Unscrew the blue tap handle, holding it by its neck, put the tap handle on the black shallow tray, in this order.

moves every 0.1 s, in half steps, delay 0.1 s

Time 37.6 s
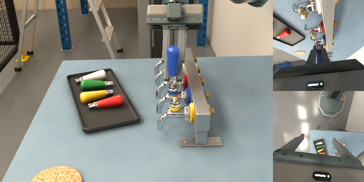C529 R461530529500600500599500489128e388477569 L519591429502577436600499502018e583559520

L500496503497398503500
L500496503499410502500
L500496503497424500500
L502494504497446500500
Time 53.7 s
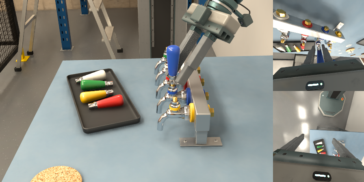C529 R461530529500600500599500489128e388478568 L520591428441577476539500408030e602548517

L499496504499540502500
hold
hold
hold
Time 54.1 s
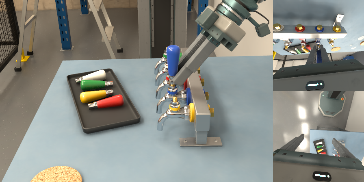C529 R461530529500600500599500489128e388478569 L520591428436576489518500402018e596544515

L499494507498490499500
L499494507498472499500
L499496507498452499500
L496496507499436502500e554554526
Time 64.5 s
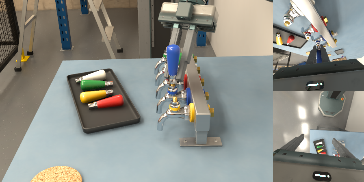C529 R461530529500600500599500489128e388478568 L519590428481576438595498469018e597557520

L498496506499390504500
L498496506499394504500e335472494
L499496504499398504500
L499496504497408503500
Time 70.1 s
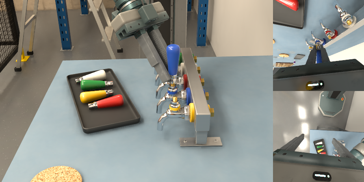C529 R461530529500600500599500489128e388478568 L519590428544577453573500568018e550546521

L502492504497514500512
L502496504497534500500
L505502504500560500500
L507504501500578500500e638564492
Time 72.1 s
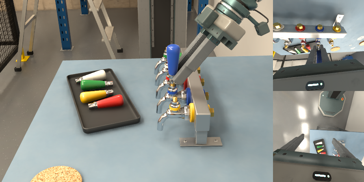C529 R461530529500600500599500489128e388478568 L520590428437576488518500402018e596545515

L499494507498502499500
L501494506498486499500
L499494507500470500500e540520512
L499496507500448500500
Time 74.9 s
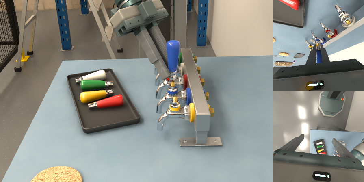C529 R461530529500600500599500489128e388478568 L518587429544576452573501569018e550545521

L497462552514484514500e498474493
L488462575522470523500e491468495
L482466594527462533500e491474495
L478474593529458537500e488478498
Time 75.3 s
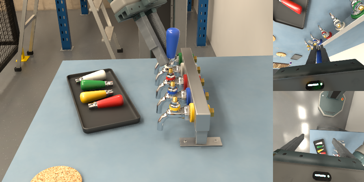C529 R461530529500600500599500489128e388478568 L517581439540585466563501577018e551542519

L476482583526460537500e502476494
L474488572523462535500e519466487
L468494564523456542500e528470484
L456496560523448550500e528488492
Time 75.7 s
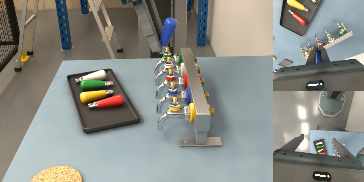C529 R461530529500600500599500489128e388478568 L512579451527595485544502590018e553539518

L443502544522442562500e521512497
L430506523518440566500e513526503
L421514495514440568500e508532506
L417518468508440566500
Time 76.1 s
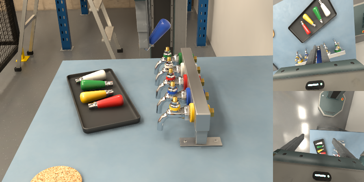C529 R461530529500600500599500489128e388478568 L503580456499600499517501599018e556540517

L417524447501444562500
L418526433496446559500
L420530421490450556500
L423534414488452552500
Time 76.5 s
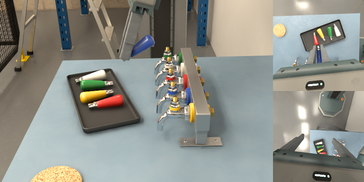C529 R461530529500600500599500489128e388478568 L489584447467594495485500599018e556546519

L429542410483454549500
L434548410480454546500
L444554420480458540500
L455558435479464535500
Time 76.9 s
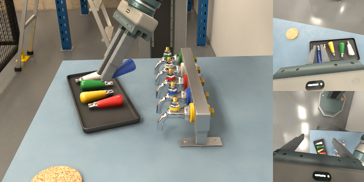C529 R461530529500600500599500489128e388478568 L476592431444579475458499591018e553554523

L471554456484474526500
L485546475487484515500
L495532488
L500518497497496503500
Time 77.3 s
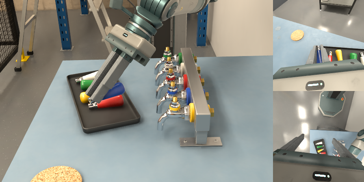C529 R461530529500600500599500489128e388478568 L472601425440571463448500586018e551560526

L502506501499498502500
hold
hold
hold
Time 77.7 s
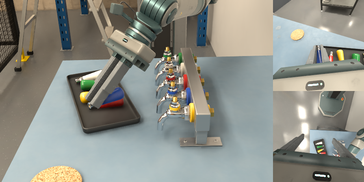C529 R461530529500600500599500489128e388478568 L472602425439570462447500585018e551561526

hold
hold
hold
L505496504
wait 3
L502512504
L502528504
L502542504
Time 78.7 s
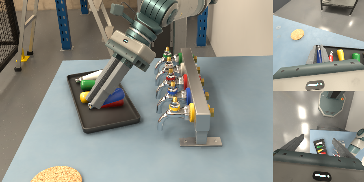C529 R461530529500600500599500489128e388478568 L472604425439570463447500585018e551561527

L503546505
L505540504
L505530504
L505518504
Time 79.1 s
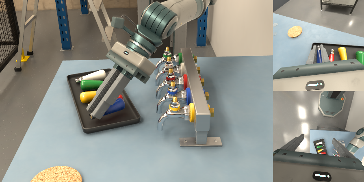C529 R461530529500600500599500489128e388478568 L472610425439570463448500585018e551562527

hold
hold
L503498503
hold
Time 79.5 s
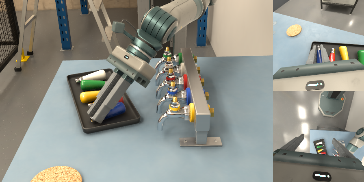C529 R461530529500600500599500489128e388478568 L472612425439570463447500585018e550562527

hold
hold
L503498505500500500510
hold
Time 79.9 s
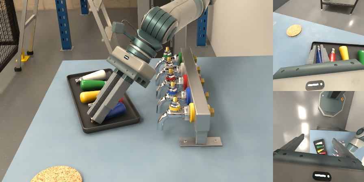C529 R461530529500600500599500489128e388478568 L472612425439570463447500585028e550562527

hold
hold
L503494505
L508484506
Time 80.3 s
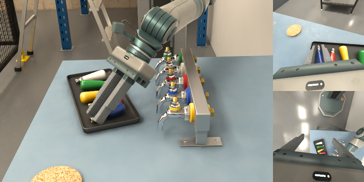C529 R461530529500600500599500489128e388478568 L472613425440570463447500585028e550562527

L511468509
L518446512e524510496
L524424517
L531404523
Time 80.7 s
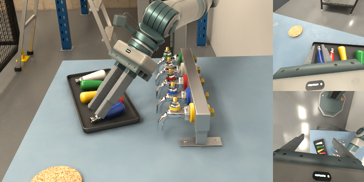C529 R461530529500600500599500489128e388478568 L474606426440570462447500585028e554565528

L537390525
L537386525
L535388524500502500540
L528408520500502500540
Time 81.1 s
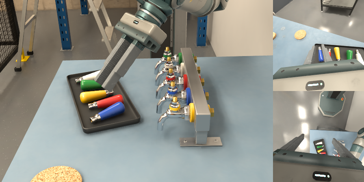C529 R461530529500600500599500489128e388478568 L480589429440570462447501585043e559567527

L521428515500502500527
L515456510
L509476508502500501500
L505490504
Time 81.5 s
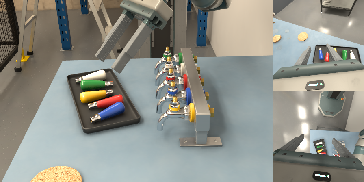C529 R461530529500600500599500489128e388478568 L482580431440570463448501585070e561565526

hold
hold
hold
hold
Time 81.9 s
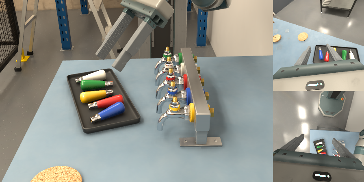C529 R461530529500600500599500489128e388478568 L482580431439570463448500585070e561565526

hold
hold
hold
hold
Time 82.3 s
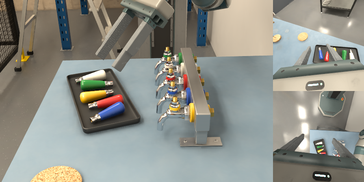C529 R461530529500600500599500489128e388478568 L482579431439570463448500585070e561565526

hold
hold
hold
hold
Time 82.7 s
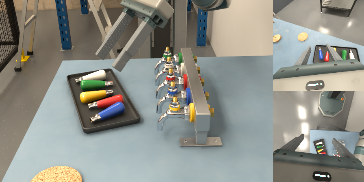C529 R461530529500600500599500489128e388478568 L482580431439570463448500585070e561565526

done
